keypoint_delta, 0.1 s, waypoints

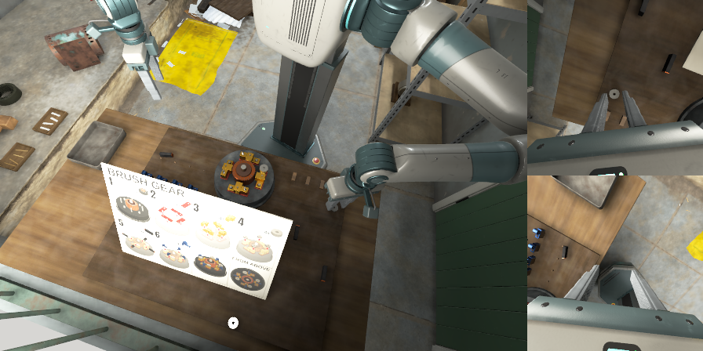R -318 593 592, 0 100 0, -9 0 100, 72. L 240 692 237, 0 100 0, -98 0 -20, 33. Base. Camera 746, 3 90 43, 100 -3 0

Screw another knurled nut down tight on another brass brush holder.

R500500500500500500500500500 L503501498500500499499500502 B500500500
